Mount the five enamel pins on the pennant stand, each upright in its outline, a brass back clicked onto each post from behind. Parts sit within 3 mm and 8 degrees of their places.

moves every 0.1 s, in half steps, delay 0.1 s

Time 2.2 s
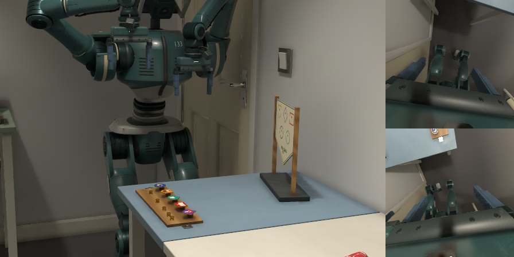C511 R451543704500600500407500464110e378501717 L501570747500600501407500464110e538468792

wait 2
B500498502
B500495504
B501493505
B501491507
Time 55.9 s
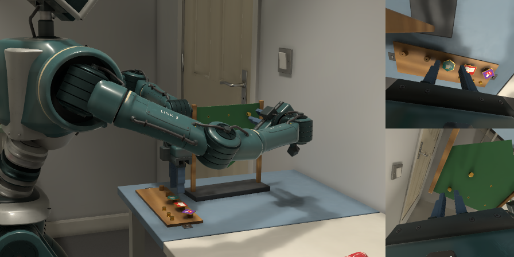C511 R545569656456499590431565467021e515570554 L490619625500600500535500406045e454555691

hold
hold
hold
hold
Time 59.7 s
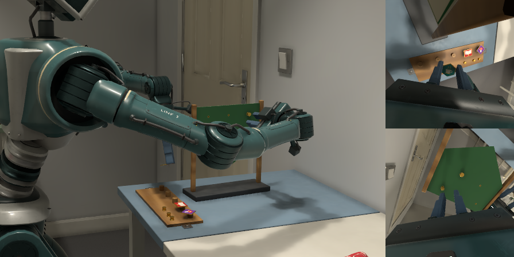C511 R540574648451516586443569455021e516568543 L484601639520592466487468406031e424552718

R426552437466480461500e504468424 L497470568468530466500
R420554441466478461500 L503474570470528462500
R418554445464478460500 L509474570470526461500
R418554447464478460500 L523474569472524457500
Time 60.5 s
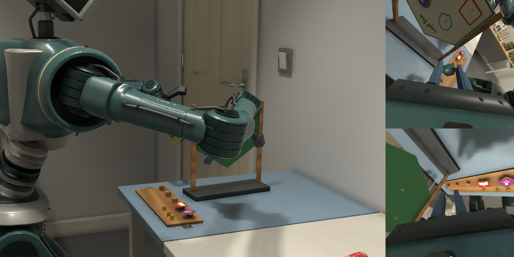C511 R505598624461580545501549413021e516556524 L493590666541545421431458441031e398565722

R425558456464480460500 L571484489482514448500e555558468
R428562459466480461500 L568488473484510447500e558562460
R433562461468480462500 L562490466486508447500e557562453
R448556469472482468500 L552492466488506454500e552552454
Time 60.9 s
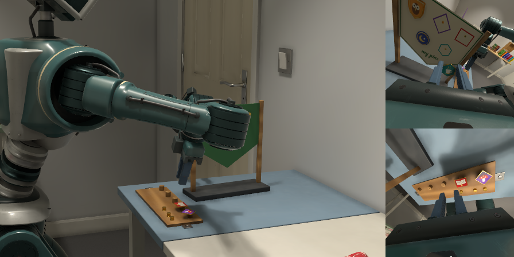C511 R489612614484597517526520406021e518555534 L508586662545515412414481453031e410578714

R464546477478486474500 L539494472492506465500
R479530488485492483500 L524496483496504477500
R491516495492496493500 L510498491
L503500497499500497500
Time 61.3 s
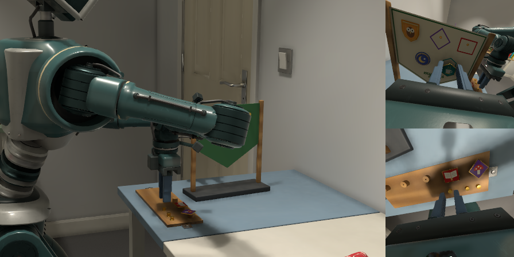C511 R482620610500600501536501407021e519557544 L516585658543500410410499457031e417584708

L501500498
hold
hold
hold
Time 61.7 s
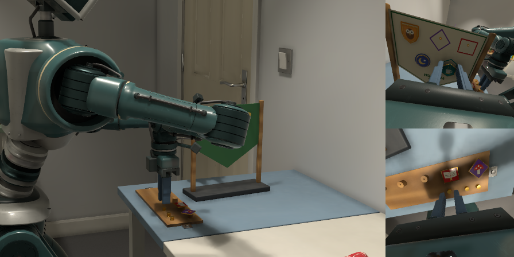C511 R482621610500600501537501407021e519557544 L516585657543499410410499457031e417584707

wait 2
R500508500500500500495 L501500496
R499514502 L503500493503500499500
R499520502 L502500488
R500524500 L502500488
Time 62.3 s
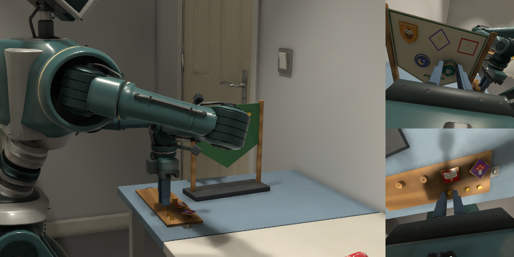C511 R482623610500600501536501407016e519559544 L516585656543500410410500457031e418584707

R500518500 L505500487
R500510500500500500484 L505500487
L504500489
L504500491
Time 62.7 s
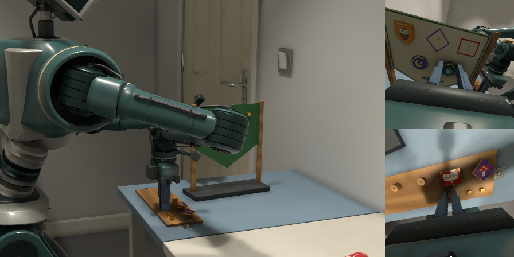C511 R482626610500600501536501407010e518560544 L517585653543500410410500457031e419584706

L505500493
hold
R500496500501502503500
R501486503504502506500 L500500500
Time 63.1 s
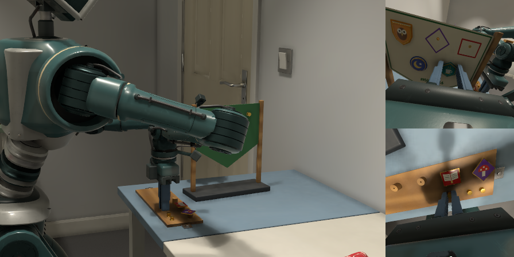C511 R482626610499600501536501407010e518560544 L518585652543500410410500457031e419585706

R508470507512506513500
R516456513519512522500
R526450521526516532500
R537450527532518538500
